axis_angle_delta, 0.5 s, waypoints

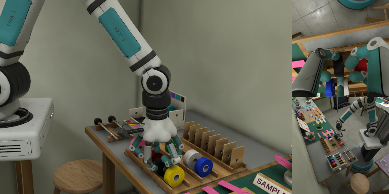R 484 -108 38, 8 3 -100, 70 71 8, 48, tips 0 -17 143, 25 -8 109, 16 22 109, -30 43 148, -26 -9 108. Base. Camera 300 -808 448, 19 94 -28, 98 -18 4

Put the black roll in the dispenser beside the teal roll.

position: 0.0 0.0 1.2; gripper: 3.4; thumb: 0.0 0.2 -0.3; index: 0.0 0.0 0.0; middle: 0.0 -0.1 0.0; ring: 0.3 -0.6 -0.1; little: 0.0 0.0 0.0
base: 0.0 0.0 0.0
